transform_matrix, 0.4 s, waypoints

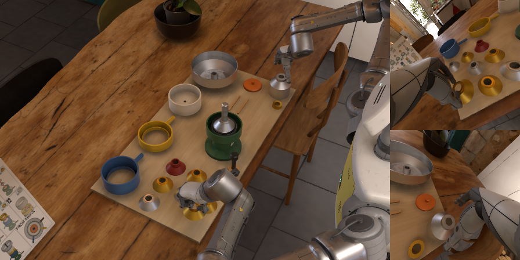R 375 -645 129, 0 0 -100, 42 -91 0, 104, tips 9 -11 133, 25 111 135, 7 113 135, -11 44 72. L 558 61 101, 0 -1 -100, -97 25 0, 12, tips 16 -31 122, 18 -70 123, 7 -47 72, -11 -45 64. Base. Camera 313 924 1396, 18 -67 -72, -97 -25 -1
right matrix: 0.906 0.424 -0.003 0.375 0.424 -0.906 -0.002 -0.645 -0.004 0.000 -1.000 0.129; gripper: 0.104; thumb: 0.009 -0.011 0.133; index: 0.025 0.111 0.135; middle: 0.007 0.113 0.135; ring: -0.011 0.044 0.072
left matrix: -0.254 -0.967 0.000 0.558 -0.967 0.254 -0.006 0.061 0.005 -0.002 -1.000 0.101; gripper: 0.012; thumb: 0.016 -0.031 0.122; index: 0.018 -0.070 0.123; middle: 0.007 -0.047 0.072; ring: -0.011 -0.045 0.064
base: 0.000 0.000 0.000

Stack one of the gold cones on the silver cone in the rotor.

right matrix: 0.905 0.424 -0.004 0.374 0.424 -0.905 -0.001 -0.645 -0.004 -0.001 -1.000 0.129; thumb: 0.009 -0.010 0.133; index: 0.025 0.113 0.134; middle: 0.006 0.113 0.135
left matrix: -0.262 -0.965 -0.005 0.556 -0.965 0.262 -0.012 0.033 0.013 0.002 -1.000 0.202; gripper: 0.000; thumb: 0.016 -0.038 0.120; index: 0.019 -0.062 0.120; middle: 0.007 -0.049 0.068; ring: -0.011 -0.047 0.061
base: -0.001 0.000 0.000
